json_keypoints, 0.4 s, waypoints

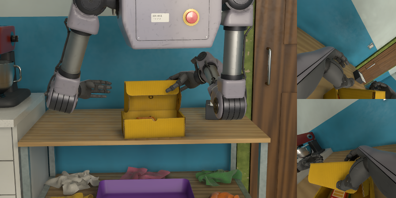R 478 -95 1009, 9 84 -53, 99 -4 10, 65, tips 17 6 125, 24 86 125, 5 87 126, -14 87 122, -36 87 109. L 555 144 1010, -5 -100 -8, -100 5 0, 43, tips 15 -18 125, 23 -76 125, 5 -76 125, -13 -76 122, -34 -77 110. Base. Camera -1349 264 1309, 97 -15 -18, -15 -99 -1
{"right": {"points": [467.6, -196.4, 1072.0, 435.6, -93.3, 1004.4, 520.4, -96.8, 1012.7], "thumb": [17.1, 6.2, 124.6], "index": [24.1, 86.2, 125.5], "middle": [5.0, 86.7, 125.6], "ring": [-14.4, 87.1, 121.5], "little": [-36.5, 87.0, 109.3]}, "left": {"points": [561.3, 263.2, 1020.2, 523.7, 145.3, 1010.2, 587.0, 142.2, 1010.0], "thumb": [15.4, -17.5, 124.6], "index": [23.1, -75.8, 125.4], "middle": [5.0, -76.2, 124.9], "ring": [-13.4, -76.1, 121.8], "little": [-34.3, -76.7, 109.5]}, "base": [0.0, 0.0, 0.000]}

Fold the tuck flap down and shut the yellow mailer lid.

{"right": {"points": [419.3, -191.5, 1036.5, 409.7, -88.9, 962.1, 486.9, -92.0, 995.1], "thumb": [12.5, 7.1, 124.6], "index": [24.4, 86.1, 125.5], "middle": [5.0, 86.6, 125.3], "ring": [-14.7, 87.0, 121.4], "little": [-36.5, 87.0, 109.2]}, "left": {"points": [561.9, 262.4, 1019.9, 523.7, 144.5, 1009.9, 588.4, 141.4, 1009.8], "thumb": [15.1, -16.8, 124.4], "middle": [5.0, -76.3, 124.9], "ring": [-13.3, -76.3, 121.8], "little": [-34.4, -76.3, 109.5]}, "base": [0.0, -0.2, 0.000]}
